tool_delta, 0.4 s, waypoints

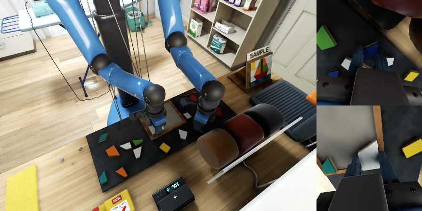R -12 621 345, 0 100 0, 48 0 -88, 39. L 182 604 347, 0 100 0, -52 0 -86, 25. Base. Camera 1449, 0 80 60, 100 0 0

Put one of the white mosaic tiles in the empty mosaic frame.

R498501510500500500494 L500500500501501500495 B500500500
